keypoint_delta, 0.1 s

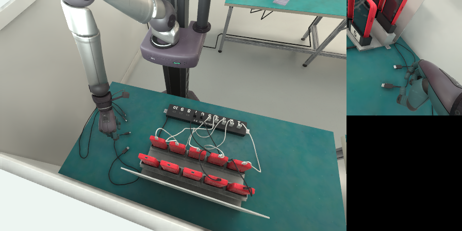R -304 708 274, 3 100 -9, 9 -9 -99, 11, tips 18 29 106, 17 66 108, 6 44 74, -10 41 65, -22 40 58. Base. Camera 754, -5 89 45, 100 6 0

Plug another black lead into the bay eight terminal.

R512493499497501504502500495t500500500i500501501m500500499r500499501l500499501 B500500500
